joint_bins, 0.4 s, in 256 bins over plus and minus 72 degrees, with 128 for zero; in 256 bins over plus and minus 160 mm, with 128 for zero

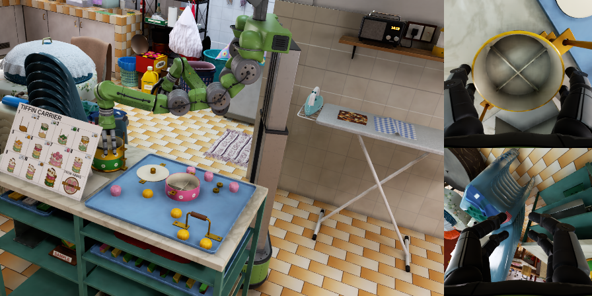R joints 9 14 -17 139 132 131 5, 517 -266 953, 51 -9 -85, -39 86 -33, 35, tips 18 -26 147, 18 25 146, -18 25 146, -18 -26 146. L joints 7 40 25 39 134 129 58, 657 273 920, 0 0 -100, -38 93 0, 126, tips 18 85 140, 18 -85 141, -18 -85 141, -18 84 141. Torso joints 723. Base. Camera 255 1835 1761, -6 -89 -46, -99 1 11

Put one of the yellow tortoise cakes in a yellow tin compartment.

128 128 128 128 128 128 128 72 128 128 128 128 128 128 128 128 128 128 128 128 128 128 129 128 127 129 127 255 128 127 128 128 129 128 128 129 128 128 127 129 128 128 128 128
